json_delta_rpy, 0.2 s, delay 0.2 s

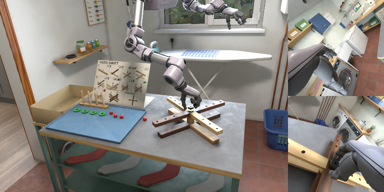R 411 -377 120, 1 -1 -100, 60 80 0, 40, tips 15 19 124, 23 74 125, 5 74 125, -11 40 66, -27 38 60. L 418 317 436, 42 2 -91, -80 47 -36, 96, tips 15 12 123, 26 -105 124, 5 -106 125, -16 -106 122, -40 -102 103. Base. Camera 886 -1393 691, -56 72 -41, 81 58 -7

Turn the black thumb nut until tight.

{"right": {"position": {"x": 0.3, "y": -0.2, "z": -0.5}, "rotation": {"roll": -0.2, "pitch": -0.2, "yaw": 21.5}}}
